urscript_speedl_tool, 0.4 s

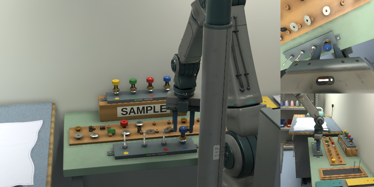R 131 720 1368, 0 100 0, 98 0 -18, 41. Base. Camera 791, -1 40 92, 100 2 0

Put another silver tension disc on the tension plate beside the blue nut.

speedl(in_tool([0.024, -0.005, -0.010, 0.00, 0.00, -0.03]), a=5)
rq_move(157)
set_base([0.000, 0.000, 0.000])
